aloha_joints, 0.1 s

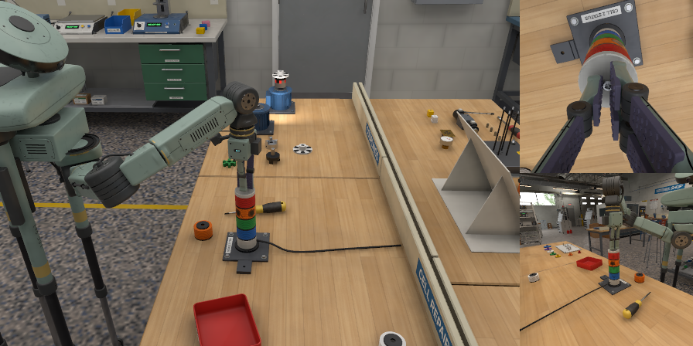R joints 57 110 -69 88 -69 110 -129, 715 -80 219, 0 0 -100, 22 98 0, 6. Torso joints 573. Base. Camera 838 -1132 848, -7 87 -49, 100 7 -2
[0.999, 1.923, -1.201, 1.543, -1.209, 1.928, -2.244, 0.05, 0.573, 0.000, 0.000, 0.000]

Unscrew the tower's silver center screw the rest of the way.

[0.996, 1.920, -1.193, 1.542, -1.210, 1.933, -2.715, 0.00, 0.572, 0.000, 0.000, 0.000]
